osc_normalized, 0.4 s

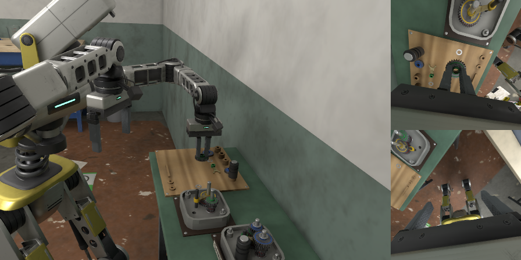R 289 -37 288, 0 0 -100, 0 -100 0, 110. L 422 275 128, 0 0 -100, -82 -57 0, 18. Base. Camera 719 -609 621, -32 86 -40, 93 37 5

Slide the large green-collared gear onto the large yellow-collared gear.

[0.000, 0.000, 0.000, 0.000, 0.000, 0.000, -1.00, 0.261, -0.440, -0.003, 0.000, 0.000, 0.000, 0.99, 0.000, 0.000, 0.000]
